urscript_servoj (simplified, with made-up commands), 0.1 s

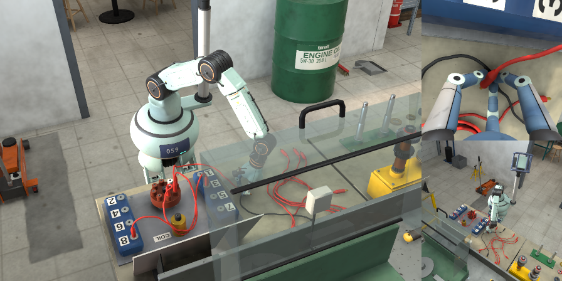R joints -25 46 91 -19 51 -116, 447 170 24, -11 -28 -95, -92 40 -1, 6, tips 0 -16 146, 5 6 142, -6 7 142. Torso joints 282. Base. Camera 1617 -423 1280, -74 29 -60, 38 92 -3
servoj([-0.4446, 0.8079, 1.5948, -0.3402, 0.8818, -2.0294])
rq_move(244)
set_thumb([0.000, -0.016, 0.146])
set_index([0.005, 0.006, 0.142])
set_middle([-0.006, 0.007, 0.142])
set_torso([0.282])
set_base([0.000, 0.000, 0.0000])

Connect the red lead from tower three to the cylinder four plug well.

servoj([-0.4378, 0.7317, 1.6031, -0.3002, 0.9390, -2.0260])
rq_move(227)
set_thumb([0.000, 0.010, 0.131])
set_index([-0.016, -0.009, 0.124])
set_middle([0.016, -0.009, 0.124])
set_base([0.000, 0.000, -0.0001])
